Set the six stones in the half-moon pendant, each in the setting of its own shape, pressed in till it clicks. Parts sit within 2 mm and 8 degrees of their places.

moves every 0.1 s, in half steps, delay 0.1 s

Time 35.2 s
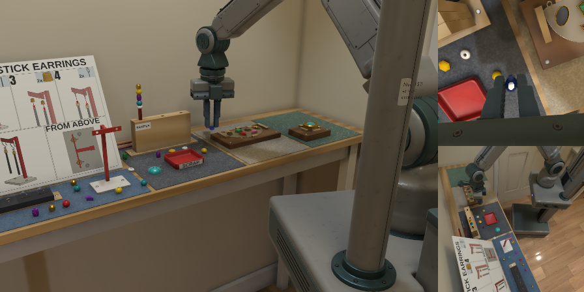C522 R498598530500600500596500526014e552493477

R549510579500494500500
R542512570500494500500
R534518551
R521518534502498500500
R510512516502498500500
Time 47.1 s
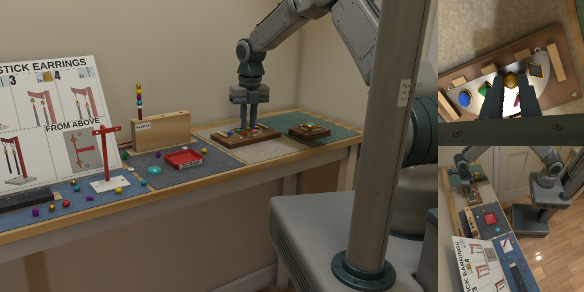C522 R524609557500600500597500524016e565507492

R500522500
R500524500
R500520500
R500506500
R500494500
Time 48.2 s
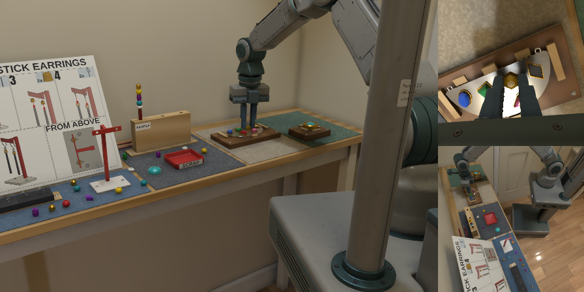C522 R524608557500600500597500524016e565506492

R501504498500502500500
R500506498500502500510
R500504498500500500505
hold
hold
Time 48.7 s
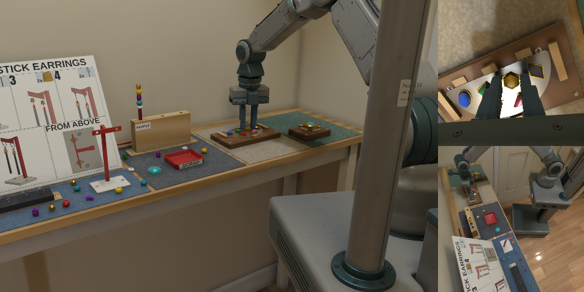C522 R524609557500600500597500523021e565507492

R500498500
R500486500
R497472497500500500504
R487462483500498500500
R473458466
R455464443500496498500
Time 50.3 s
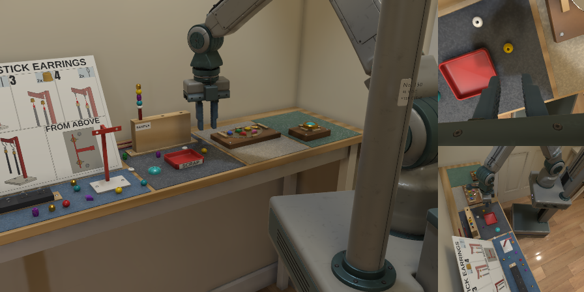C522 R492594514502600503595497532025e551487469

R442490409500494498500
R440492410502494500500
R441490412502494500500
R443490411500494500500
R441492412500496498500
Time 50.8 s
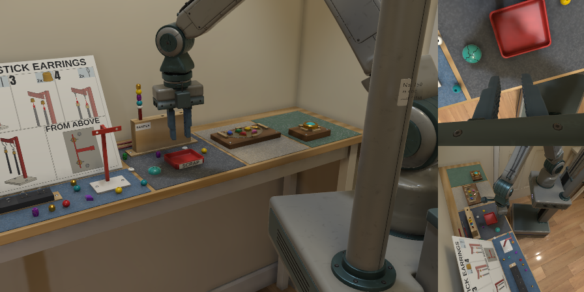C522 R478592492503600504593496537025e543485459

R441494412501496498500
R439496412502494500500
R437496415500494500500
R436498417500494500500e455522478
R432506418500494498500
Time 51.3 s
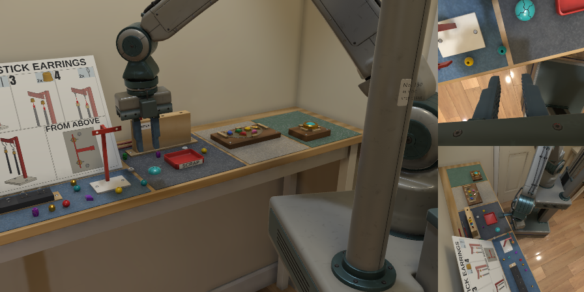C522 R460590467504600505591494541025e533487451

R427512423501494498500
R422524435502496500500
R421536450500496500500
R430550476500496500500
R442558498502494500500
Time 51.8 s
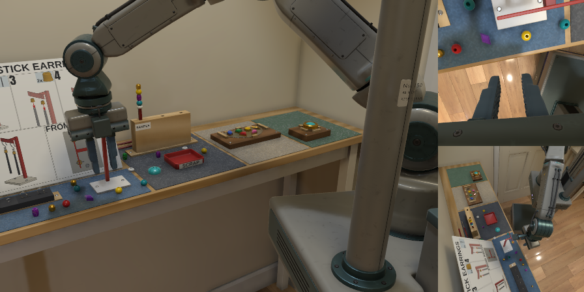C522 R441595449505600506589492545025e517498445

R460552512
R477538516
R493520512
hold
hold
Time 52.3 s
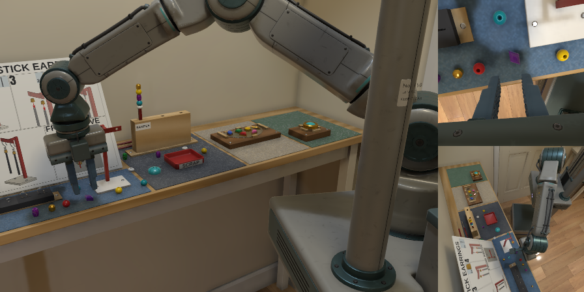C522 R431606450506600507587491548025e507510445

hold
hold
R502516516502494501500
R503530530505488505500
R504534526
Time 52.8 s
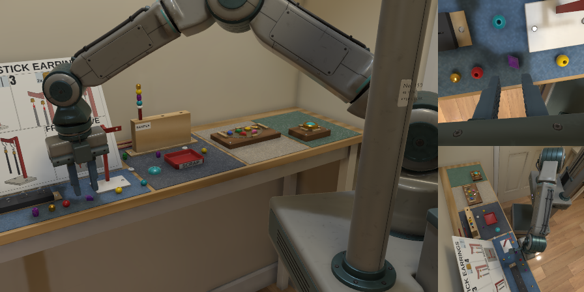C522 R431608451505600508587492549025e507510445

R500526510
R500516500
hold
hold
R500500500500500500475
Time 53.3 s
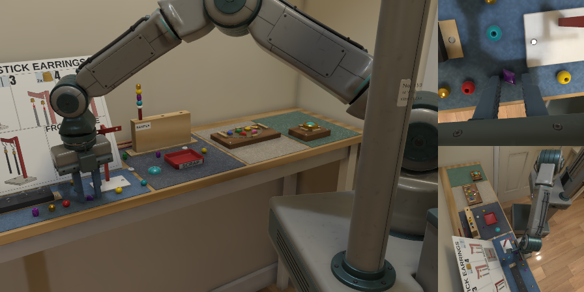C522 R432613455503599510585492552025e507512447

hold
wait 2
R500498500
R500486500
R503472497
R513456484
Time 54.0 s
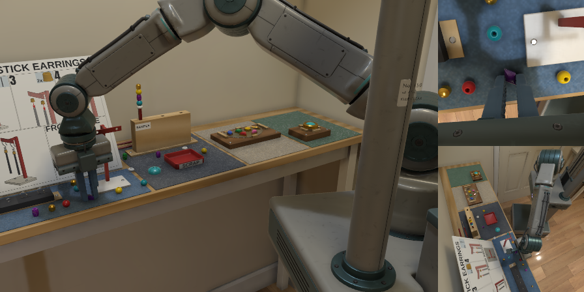C522 R431613455503599510585492552012e507512447

R526446473500502500500
R549434483e549436500
R570432507498502500500e566426510
R580442540498502500500e573430519
R581458558498504500500
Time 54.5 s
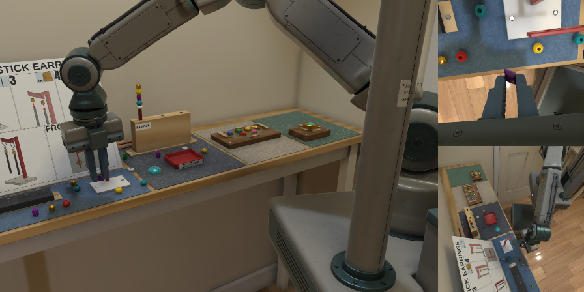C522 R441598452502600510586493551012e517498446

R578472573
R578480579498504500500
R575488584
R571494585
R569498588500502500500
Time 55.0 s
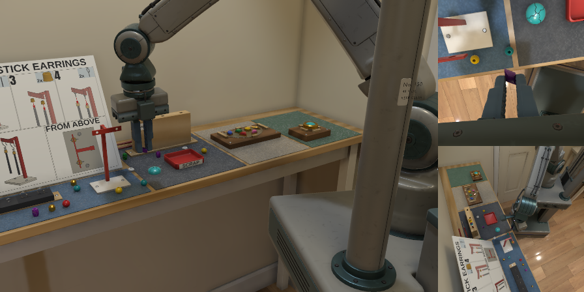C522 R460591468501600508587495549012e535486452

R569498588498504500500
R568500588498504500500
R566502591
R566504591500502500500
R566504589500504500500
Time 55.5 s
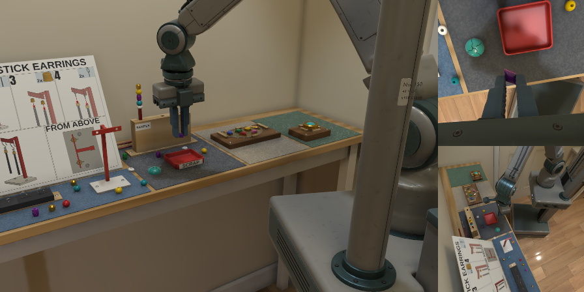C522 R478590491501600507588496547012e546483460

R566504589499504502500
R564506591
R566506591500502500500
R566508589500504500500e537520542
R566506589e538522544
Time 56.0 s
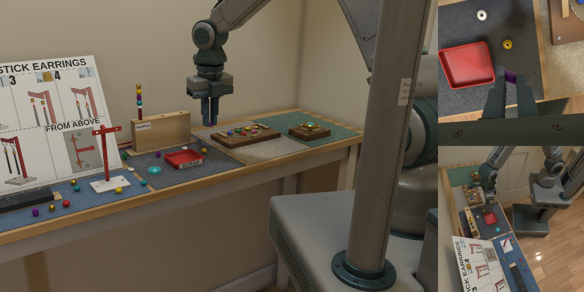C522 R498592517500600505589497545012e556485469

R568508590498502500500e535524543
R566508589498502500500
R566512589500504502500
R568512588500504502500
R569514586
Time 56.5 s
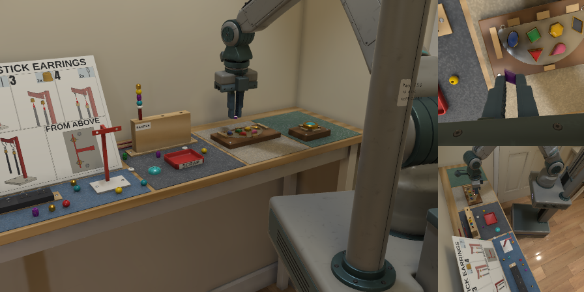C522 R515594541499600504591499542012e565492480

R563520577500502500500
R554524567500502500500
R538528546500502500500
R523530527500502500500
R511520512
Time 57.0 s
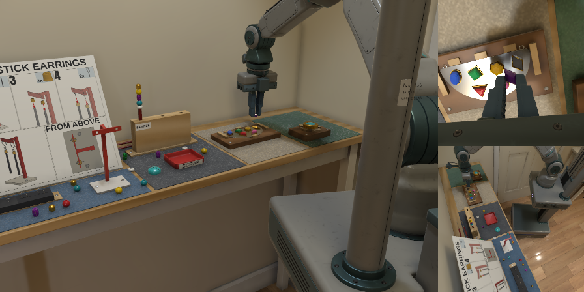C522 R529599558499600504591500541012e571501490

hold
hold
hold
R500516498
R500532498
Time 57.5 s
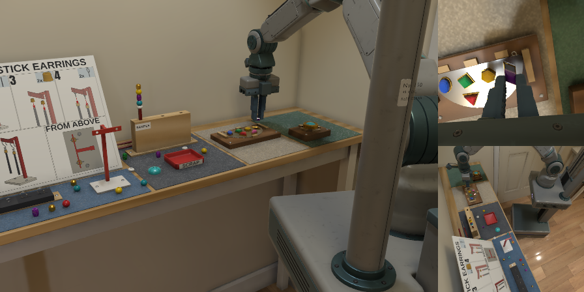C522 R531603561499600504592500540012e571503491

R500534498
R500524498
R500518498
R500518500
R500520500
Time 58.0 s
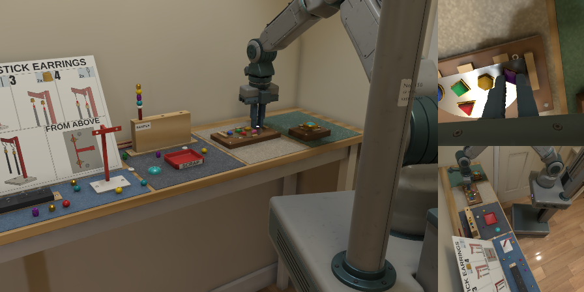C522 R531609560499600504592499540012e571505493

R500524500498500500500
hold
R500520500
R500508500
R500494500
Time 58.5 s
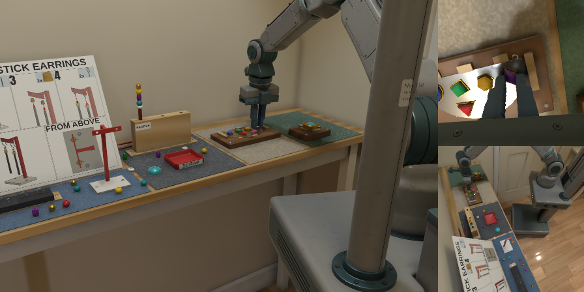C522 R531609560498600504592500540012e571506493

R500492500
hold
hold
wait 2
R500502500
R498504500500498500500
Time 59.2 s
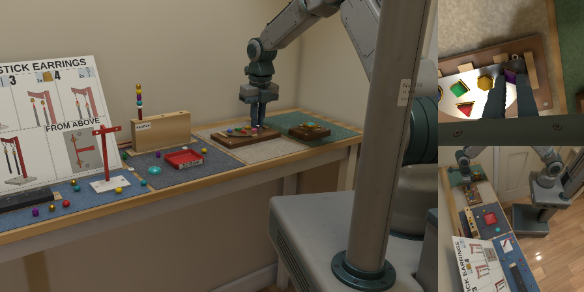C522 R531608560499600503592500540012e571505493

R498506500
R498506500500498500510
R500506500500498500505
R500504500
hold
